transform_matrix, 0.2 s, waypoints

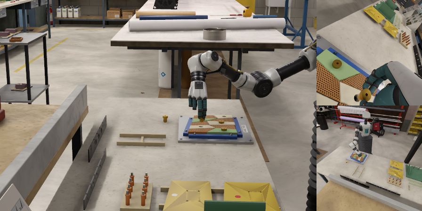R 655 -363 867, 0 0 -100, 70 71 0, 18, tips 15 28 125, 24 62 126, 6 61 126, -10 41 61, -22 40 55. Base. Camera 2169 1033 1473, -65 -71 -27, -74 67 1
matrix: -0.710 0.704 -0.003 0.655 0.704 0.710 0.003 -0.363 0.005 0.000 -1.000 0.867; gripper: 0.018; thumb: 0.015 0.028 0.125; index: 0.024 0.062 0.126; middle: 0.006 0.061 0.126; ring: -0.010 0.041 0.061; little: -0.022 0.040 0.055
base: 0.000 0.000 0.000

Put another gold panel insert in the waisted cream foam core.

matrix: -0.710 0.704 -0.003 0.657 0.704 0.710 0.003 -0.362 0.004 0.000 -1.000 0.861; gripper: 0.004; thumb: 0.016 0.033 0.124; index: 0.023 0.059 0.125; middle: 0.006 0.060 0.125; little: -0.021 0.040 0.055
